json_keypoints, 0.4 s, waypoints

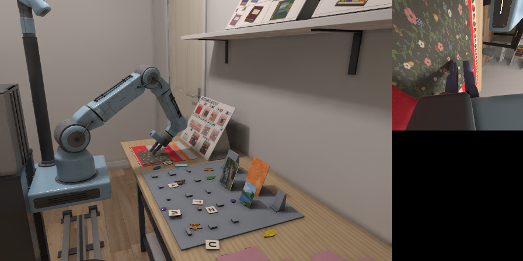R 431 186 29, -71 0 -71, -71 1 71, 10. Base. Camera 114 -1167 541, 37 89 -28, 93 -38 0
{"arm": {"points": [516.1, 186.8, 113.2, 441.6, 186.3, 17.9, 420.4, 186.5, 39.3]}, "base": [0.0, 0.0, 0.000]}

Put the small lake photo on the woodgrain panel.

{"arm": {"points": [532.6, 127.2, 161.7, 461.3, 127.1, 63.5, 435.6, 127.3, 88.7]}, "base": [0.0, -0.3, 0.000]}
